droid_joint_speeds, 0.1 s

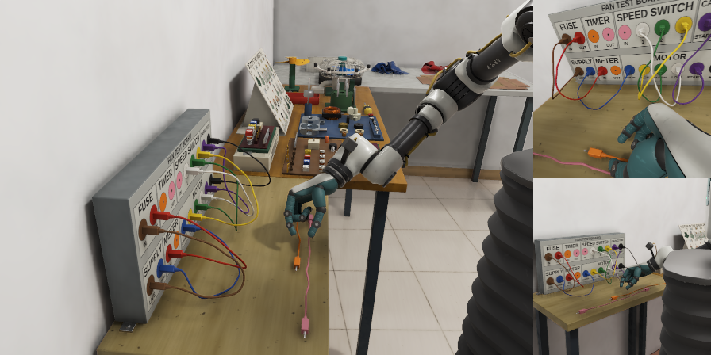R joints -38 52 106 12 -9 94, 362 -385 46, 39 58 -71, 83 -56 -1, 12, tips 15 28 124, 15 66 125, 6 43 74, -10 40 66, -22 39 60. Torso joints 396. Base. Camera 752 303 532, -37 -83 -42, -91 41 0

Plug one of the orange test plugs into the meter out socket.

[0.01, 0.01, 0.03, 0.16, -0.01, -0.18, 0.88, 0.000, 0.000, 0.000, 0.000, 0.000, 0.000, 0.000, 0.000, 0.000, 0.000, 0.000, 0.000, 0.000, 0.000, 0.000, 0.000, 0.000, 0.000, 0.00]
